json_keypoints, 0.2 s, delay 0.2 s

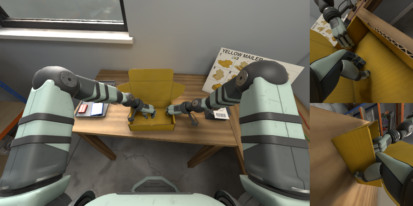R 516 -102 26, 39 6 -92, 2 100 7, 7, tips 13 28 105, 17 47 105, 3 48 104, -11 48 103. L 500 32 15, 2 -1 -100, -17 98 -2, 20, tips 13 -23 105, 18 -55 105, 3 -56 105, -10 -57 102. Base. Head 0 52. Camera 128 -1 623, 62 0 -78, 0 -100 0
{"right": {"points": [470.0, -109.2, 136.2, 516.2, -115.7, 24.9, 516.6, -88.8, 26.7], "thumb": [13.0, 27.9, 105.0], "index": [17.3, 47.0, 104.7], "middle": [3.0, 48.0, 104.5], "ring": [-10.7, 48.2, 102.5]}, "left": {"points": [497.3, 33.9, 135.4, 496.5, 52.0, 15.1, 503.3, 12.9, 15.7], "thumb": [13.3, -23.5, 104.5], "index": [18.0, -55.5, 105.2], "middle": [3.2, -56.0, 105.0], "ring": [-10.1, -56.6, 102.5]}, "base": [0.0, 0.0, 0.000], "head": [-0.001, 0.900]}

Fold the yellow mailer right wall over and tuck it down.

{"right": {"points": [453.7, -110.9, 179.7, 499.0, -118.0, 67.9, 499.6, -90.2, 69.9], "thumb": [12.9, 27.6, 105.2], "index": [17.3, 47.8, 104.2], "middle": [3.0, 49.5, 104.2], "ring": [-10.7, 49.7, 102.7]}, "left": {"points": [496.6, 36.1, 124.8, 495.2, 55.0, 4.4, 502.5, 13.0, 5.3], "thumb": [9.4, -20.4, 104.5], "index": [18.0, -55.6, 105.2], "middle": [3.3, -55.2, 105.2]}, "base": [0.1, 0.1, 0.000]}
